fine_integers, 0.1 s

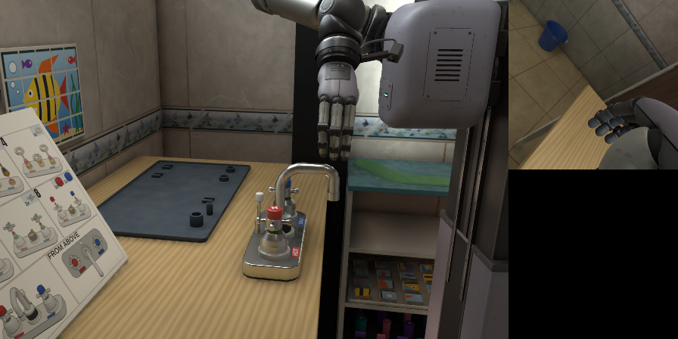R 238 233 236, 0 -1 -100, 18 98 -1, 60, tips 12 3 105, 17 75 105, 3 76 105, -11 76 102. Base. Camera 350 882 396, 2 -96 -29, -100 -2 1
23766,23318,23596,-2784,-31284,97,6014,1242,272,10452,1742,7522,10507,343,7570,10504,-1074,7604,10184,0,0,0

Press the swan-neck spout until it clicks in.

23122,23845,22362,-2779,-31266,11,6020,1247,369,10440,1735,7471,10490,348,7589,10506,-1070,7567,10167,1,-1,1
